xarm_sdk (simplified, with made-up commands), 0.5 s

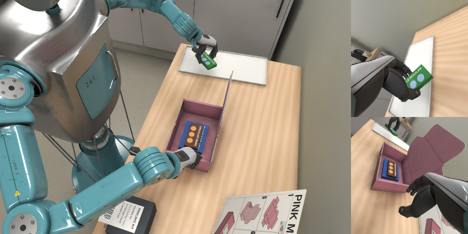R 491 -185 120, 1 1 -100, 56 83 2, 45, tips 15 17 124, 21 76 125, 4 77 125. L 440 361 88, 0 2 -100, -70 -72 -1, 42, tips 16 -17 124, 21 -74 125, 4 -74 125. Base. Camera 568 -504 848, -17 56 -81, 96 29 0
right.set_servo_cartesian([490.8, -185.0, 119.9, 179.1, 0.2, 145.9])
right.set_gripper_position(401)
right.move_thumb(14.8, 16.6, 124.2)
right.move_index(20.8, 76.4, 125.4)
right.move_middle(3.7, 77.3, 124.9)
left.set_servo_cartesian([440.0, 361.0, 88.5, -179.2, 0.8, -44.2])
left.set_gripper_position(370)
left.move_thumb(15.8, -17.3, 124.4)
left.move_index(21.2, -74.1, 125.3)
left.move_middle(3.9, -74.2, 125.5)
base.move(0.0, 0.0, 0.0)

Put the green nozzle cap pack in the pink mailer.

right.set_servo_cartesian([490.6, -185.0, 119.6, 179.1, 0.1, 145.9])
right.move_thumb(15.1, 16.4, 124.1)
right.move_index(20.9, 76.4, 125.4)
right.move_middle(3.7, 77.6, 124.8)
left.set_servo_cartesian([475.3, 257.7, 106.3, -179.1, 0.6, -65.8])
left.set_gripper_position(238)
left.move_thumb(16.9, -28.2, 122.6)
left.move_index(20.9, -67.0, 124.0)
left.move_middle(3.9, -70.1, 124.6)
